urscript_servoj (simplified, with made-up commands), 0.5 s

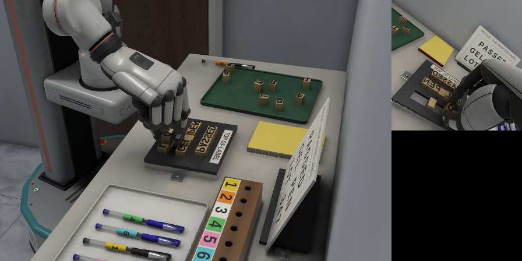R joints 50 13 99 29 65 -104, 537 -341 57, 9 1 -100, 97 22 9, 3, tips 30 47 177, 30 84 179, 7 57 90, -14 54 83, -30 54 78. Torso joints 295. Camera 1029 -981 598, -46 70 -55, 84 54 -2
servoj([0.8776, 0.2233, 1.7283, 0.5003, 1.1393, -1.8116])
rq_move(250)
set_thumb([0.030, 0.047, 0.177])
set_index([0.030, 0.084, 0.179])
set_middle([0.007, 0.057, 0.090])
set_ring([-0.014, 0.054, 0.083])
set_little([-0.030, 0.054, 0.078])
set_torso([0.295])

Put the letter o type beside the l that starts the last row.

servoj([0.8869, 0.2575, 1.6962, 0.4951, 1.1955, -1.9110])
rq_move(255)
set_thumb([0.031, 0.052, 0.176])
set_index([0.030, 0.079, 0.177])
